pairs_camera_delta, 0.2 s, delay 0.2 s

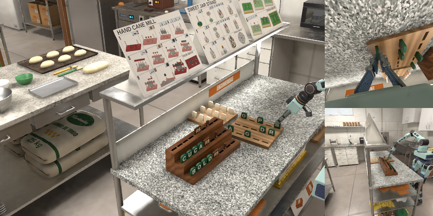R 644 74 1873, -38 61 69, -61 40 -69, 8. Base. Camera 1046, -4 -88 -48

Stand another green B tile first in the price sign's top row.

position x=-23 y=-40 z=-35 rotation rx=+0.0 ry=-2.9 rz=-1.6 grip=-8 | base forward=+0 left=+0 turn_left=+0.0
